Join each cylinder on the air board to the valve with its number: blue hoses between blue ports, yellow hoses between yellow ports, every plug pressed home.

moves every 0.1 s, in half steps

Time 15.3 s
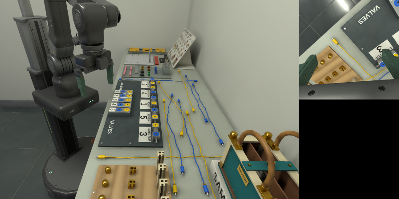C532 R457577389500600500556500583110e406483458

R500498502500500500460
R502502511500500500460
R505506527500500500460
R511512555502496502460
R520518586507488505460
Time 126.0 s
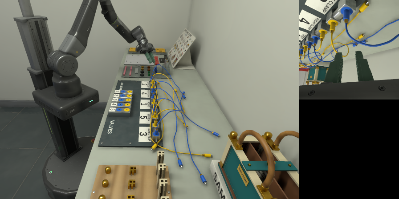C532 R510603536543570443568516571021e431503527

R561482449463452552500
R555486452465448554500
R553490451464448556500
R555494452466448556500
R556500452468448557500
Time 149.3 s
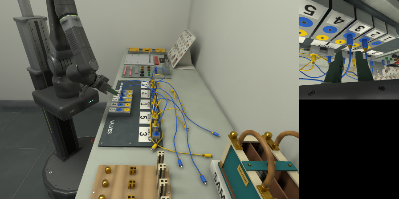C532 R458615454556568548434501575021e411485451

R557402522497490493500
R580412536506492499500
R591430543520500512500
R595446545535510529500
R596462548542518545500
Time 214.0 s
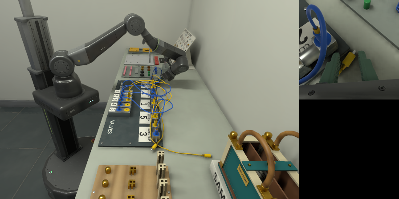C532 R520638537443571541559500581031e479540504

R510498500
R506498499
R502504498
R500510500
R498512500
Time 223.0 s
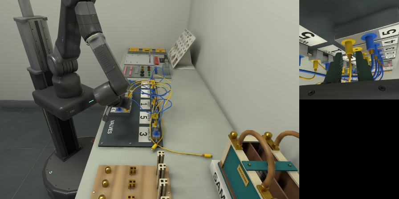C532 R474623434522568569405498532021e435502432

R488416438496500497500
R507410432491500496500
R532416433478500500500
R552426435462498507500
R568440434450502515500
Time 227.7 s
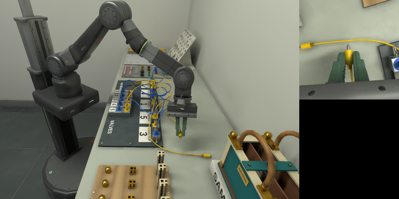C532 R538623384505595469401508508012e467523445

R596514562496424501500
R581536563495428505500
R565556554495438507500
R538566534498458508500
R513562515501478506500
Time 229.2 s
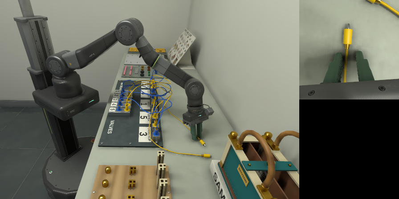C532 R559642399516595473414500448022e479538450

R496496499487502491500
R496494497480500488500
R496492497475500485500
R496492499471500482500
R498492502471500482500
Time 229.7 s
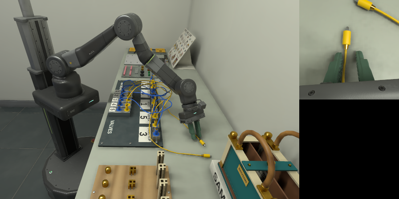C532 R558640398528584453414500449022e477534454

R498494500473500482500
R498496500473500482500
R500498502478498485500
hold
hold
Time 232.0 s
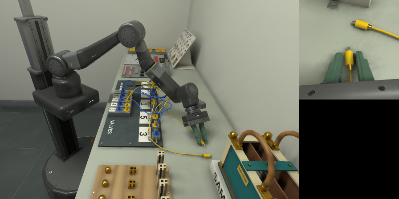C532 R563640391527571435408500461022e481541453

R498504502
hold
hold
R498500500500500500478
hold
hold
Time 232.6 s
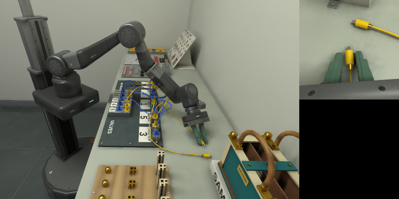C532 R563641391528571435408500461013e481542453

R496500499
hold
hold
R496482499
R494458501500500500500
R493418503501500496500
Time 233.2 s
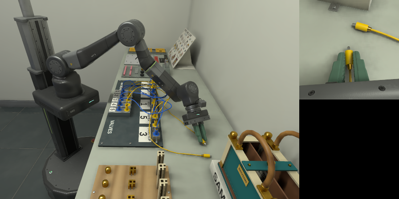C532 R563637391527571435408500461012e480539453

R491388504502502490500
R487372504507506487500
R483372505513510484500
R471374513524514482500
R455382524530514484500
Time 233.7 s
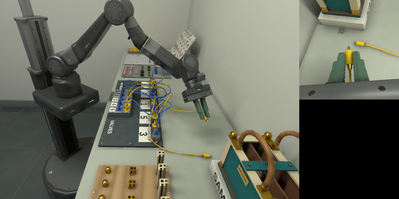C532 R559605393533573440406516468012e466517457

R429404539537512489500
R408430551542510492500
R392458560545510497500
R383482566549508500500
R380496570551508500500
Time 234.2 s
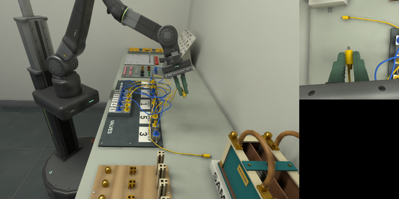C532 R535588407534589469406532487012e440495462

R378502569551508500500
R378504569551508498500
R380504570550510494500
R380504570551514492500
R380508570551516490500
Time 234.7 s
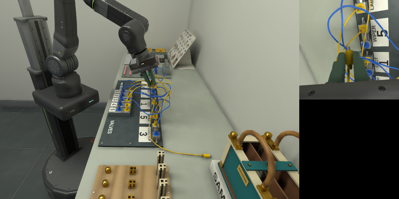C532 R503589426539592509408538512012e415484465

R385518567553520490500
R389534564555524493500
R405562556555528499500
R424588546554530507500
R451608531550528514500
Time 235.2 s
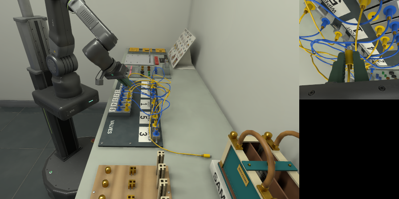C532 R476601442550577540418527551012e407483461

R471614521545522519500
R488602518533512519500
R498580518519504516500
R504548521508500510500
R508520520
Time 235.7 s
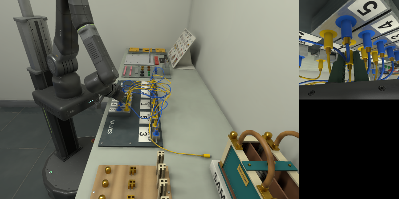C532 R474625447544571555422500563012e429495441

R505504513
R501500504
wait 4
R500500502
hold
R500500502
hold
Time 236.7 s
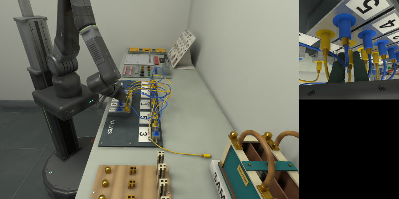C532 R475626449544571555422500563012e430495442

hold
R500480502
R498460502
R494450499500498500500
R493454495
R490470488
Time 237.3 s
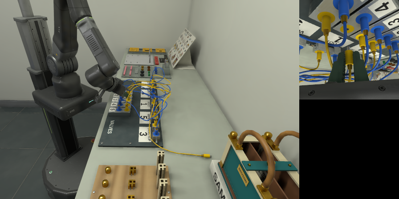C532 R474617448544571555422500562012e423490448

R487492485
R487518485
R490538490
R495548495
R498546500
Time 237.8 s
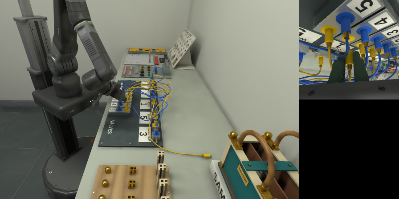C532 R472622445544571555422500562012e426493442

R503528507
R507510514
R509500516
R511498516
R510498512
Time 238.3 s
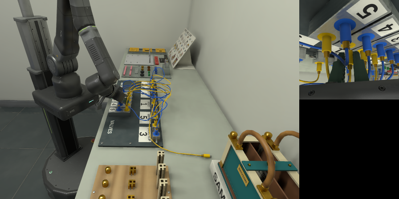C532 R474626448544571555422500562012e430495441

R506498509
hold
hold
hold
R498502500
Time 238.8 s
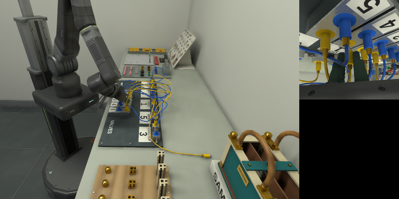C532 R475626449544571555422500562012e431495442

R498506500500502498500
R498508500
R498510502
R498514502
R498516502
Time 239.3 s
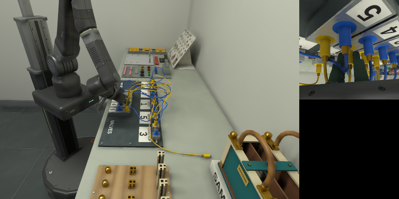C532 R475629449545570555422501563012e432497439

R500522502
R500528502
R501528504
R501524504
R501526504
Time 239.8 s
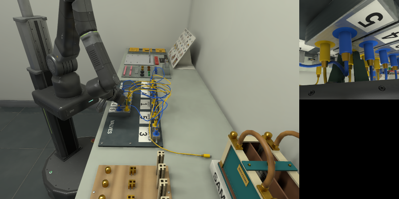C532 R475630449546569556422501563012e434499437

hold
hold
R500514502498500502500
R498504502500500500500
R498500502
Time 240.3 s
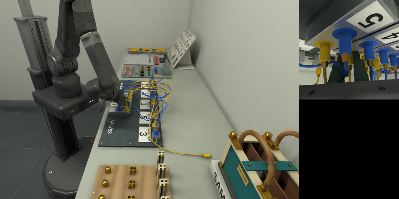C532 R475630449547568556423501563012e434499437

R498496502
hold
hold
hold
R498496502502500498510
R498496502502500498509
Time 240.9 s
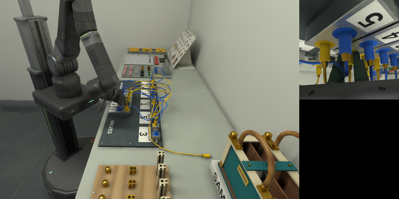C532 R475630449547569556423501563012e433499437

hold
hold
hold
hold
R496496497
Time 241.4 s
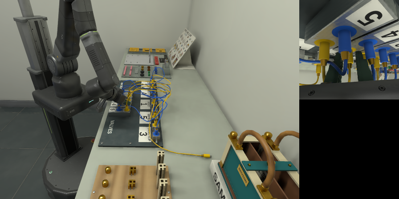C532 R475629449547568556422501563021e433498437

R492484490
R487462483498500500500
R487426475495504495500
R491396474491510492500
R500384478491520494500
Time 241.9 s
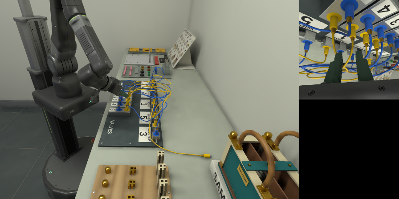C532 R473611444552569550426507567021e419489447

R517386477498534498500
R540402465511550506500
R557426450525562515500
R569452442536566522500
R571472439542568525500
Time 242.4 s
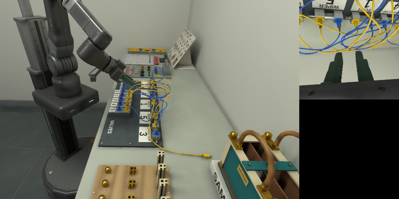C532 R486590431564569533470484594021e404482461

R572486437546570524500
R573494439549570522500
R574498437551570520500
R574498437553572519500
R574496437554572515500
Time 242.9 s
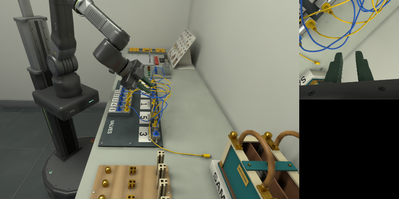C532 R506589414569569522536442573021e415486453

R574496437553572513500
R576496438553572511500
R576496438556572507500
R574498435556570505500
R575500433556570503500
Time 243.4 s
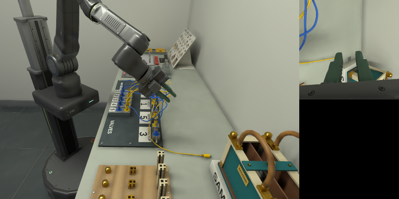C532 R527589396573567510568426500021e428493445

R575504433557572499500
R572512435560570498500
R569526438564570498500
R562544443566570499500
R548566454565570501500
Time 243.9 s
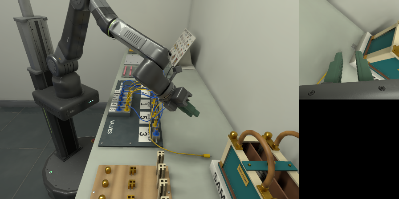C532 R546596379576565499541451423021e443505435

R536584464567568503500
R523604476564562505500
R517614485556554507500
R516604491540538506500
R517586495524522505500
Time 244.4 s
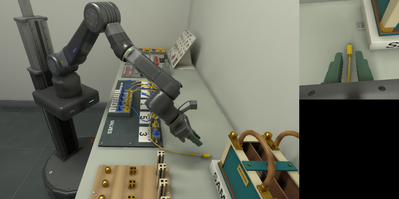C532 R553624373571570497499497400021e457522427

R515556499510510502500
R512530500
R506510501500500500500
R500502502
hold
